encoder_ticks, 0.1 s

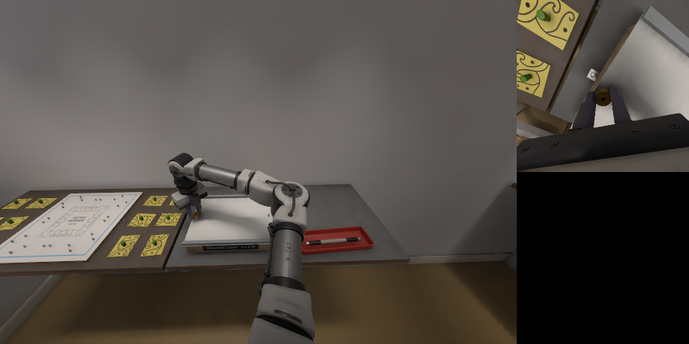R joints 18 93 -86 89 -86 93 -155, 738 256 82, 0 0 -100, 73 -68 -1, 25. Torso joints 627. Base. Camera 259 1 589, 84 1 -54, 1 -100 0
2247,3110,1065,3062,1065,3112,283,25,627,0,0,2048

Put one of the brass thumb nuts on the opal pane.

2249,3107,1062,3064,1062,3108,283,0,627,0,0,2048
